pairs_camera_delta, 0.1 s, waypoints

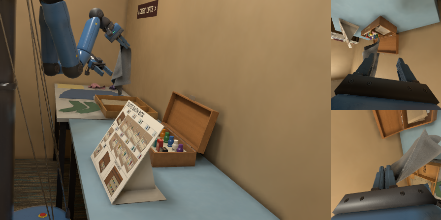R -212 -355 1747, 63 59 50, -71 70 7, 7. L -366 -227 1970, 69 60 -41, 58 -11 81, 64. Base. Camera 1344, 11 -97 -20

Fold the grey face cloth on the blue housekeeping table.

R: position x=+0 y=+1 z=+0 grip=-3 | L: position x=+0 y=+1 z=+0 rotation rx=+0.0 ry=-0.1 rz=+0.0 | base forward=+0 left=+1 turn_left=+0.0
